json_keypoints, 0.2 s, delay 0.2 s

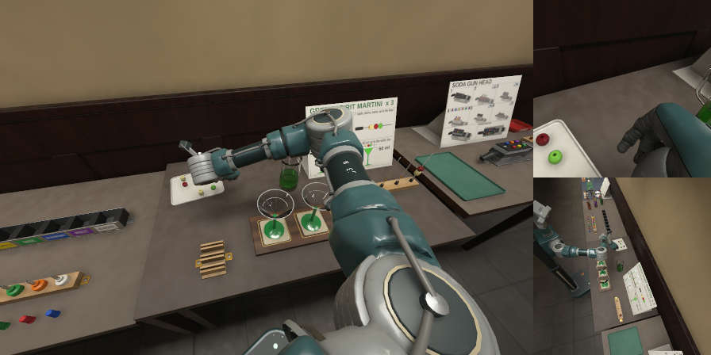R 614 -221 919, 41 10 -91, 23 -97 0, 18, tips 15 24 125, 15 70 126, 6 44 74, -10 40 66, -21 39 60. Base. Head -38 46. Camera 118 -53 1425, 55 -43 -72, -61 -79 0
{"arm": {"points": [564.4, -232.5, 1027.6, 609.4, -202.1, 918.9, 618.3, -239.3, 918.9], "thumb": [15.2, 23.7, 124.6], "index": [15.1, 70.3, 125.6], "middle": [6.3, 43.6, 74.1], "ring": [-9.7, 40.2, 66.0], "little": [-21.4, 39.0, 59.7]}, "base": [0.0, 0.0, 0.000], "head": [-0.659, 0.798]}

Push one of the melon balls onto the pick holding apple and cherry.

{"arm": {"points": [587.3, -212.0, 1014.2, 631.7, -180.8, 905.5, 641.2, -217.8, 905.4], "thumb": [15.4, 23.7, 124.6], "index": [15.0, 70.0, 125.5], "middle": [6.2, 43.3, 73.8], "ring": [-9.8, 40.2, 66.5], "little": [-20.8, 38.9, 59.0]}, "base": [0.0, 0.2, 0.000], "head": [-0.656, 0.799]}
